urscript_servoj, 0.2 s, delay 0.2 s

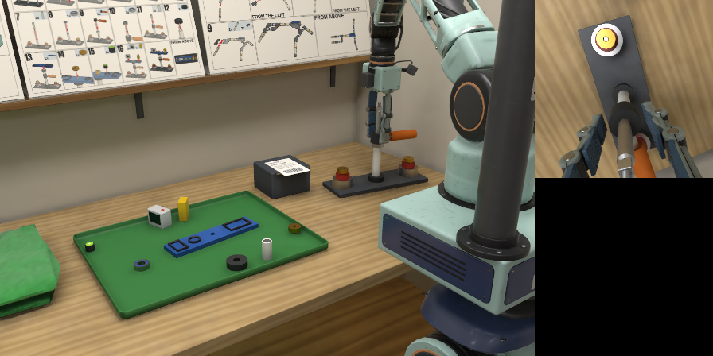R joints 16 49 -19 75 17 59 -117, 567 -275 152, 1 0 -100, 98 -19 1, 50. Torso joints 438. Base. Camera -451 705 568, 79 -49 -36, -53 -85 -2
servoj([0.2725, 0.8523, -0.3378, 1.3125, 0.3018, 1.0223, -2.0357])
rq_move(163)
set_torso([0.438])
set_base([0.000, 0.000, 0.0000])

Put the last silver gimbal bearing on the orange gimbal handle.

servoj([0.2650, 0.7650, -0.3571, 1.2460, 0.2700, 1.1716, -2.0114])
